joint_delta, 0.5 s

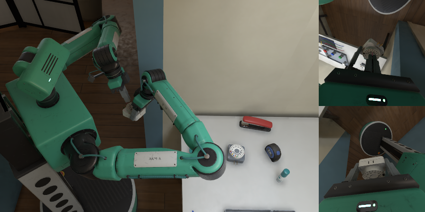R joints 107 42 -91 129 -55 85 156, 348 -113 198, -31 12 -94, -90 -35 26, 74. L joints 89 14 -61 132 -89 93 -97, 328 -61 253, 11 -43 -90, 58 76 -29, 1. Torso joints 535. Camera 32 -734 1214, 33 48 -82, 82 -57 -1

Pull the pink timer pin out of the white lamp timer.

R494509502498500507476490 L508505517498518504493499
